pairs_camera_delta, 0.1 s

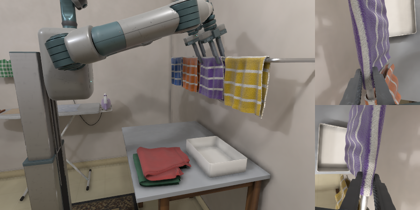R 333 -235 1009, 41 86 31, 88 -46 11, 23. L 283 -283 1198, 41 86 32, -88 46 -11, 22. Base. Camera 1392, 0 -97 -24

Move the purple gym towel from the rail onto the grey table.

R: position x=+0 y=-4 z=-2 rotation rx=+0.6 ry=+0.5 rz=-0.1 grip=-2 | L: position x=+0 y=-3 z=-1 rotation rx=+0.0 ry=+0.1 rz=-0.1 grip=-2
